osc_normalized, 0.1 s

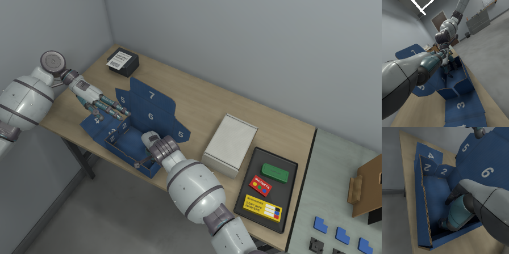R 675 64 23, 0 1 -100, 66 75 0, 30, tips 22 24 153, 22 95 155, 8 54 93. L 680 283 142, 0 -36 -93, -3 93 -36, 35, tips 72 -128 91, 38 -177 119, 6 -190 126. Base. Camera 284 -232 987, 52 18 -84, 45 -89 8

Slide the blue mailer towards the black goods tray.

[-0.001, -0.074, 0.000, 0.001, -0.003, 0.025, 0.44, -0.002, -0.007, 0.003, 0.000, 0.000, 0.000, 0.000, 0.000, 0.000, -0.008, -0.030, 0.002, 0.001, 0.002, 0.011, 0.42, 0.000, 0.000, 0.000, 0.000, 0.000, 0.000, 0.000, 0.000, 0.000, 0.000, 0.000, 0.000]
